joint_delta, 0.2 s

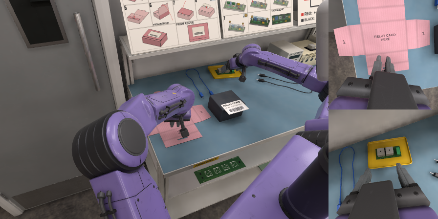R joints 134 85 46 91 -96 -67 61, 574 -608 82, 58 -35 -74, -50 -87 2, 73. L joints 132 -3 56 92 -45 -51 55, 486 -121 66, 30 -23 -93, -61 -80 1, 14. Torso joints 650. Base. Camera 100 266 646, 56 -48 -68, -65 -76 0

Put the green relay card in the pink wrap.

R471428488452520551500500 L484510490474507490477500 B487500489
